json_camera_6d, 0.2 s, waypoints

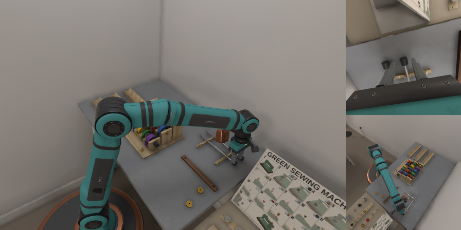R 314 215 1001, -1 84 55, -79 33 -52, 42. Camera 811, 6 -79 -61
{"arm": {"position": [0.314, 0.215, 1.001], "rotation": [0.613, 0.439, -0.657, -0.790, 0.331, -0.516], "gripper": 0.042}}

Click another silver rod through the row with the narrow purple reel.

{"arm": {"position": [0.312, 0.230, 1.012], "rotation": [0.614, 0.438, -0.656, -0.789, 0.331, -0.517], "gripper": 0.042}}
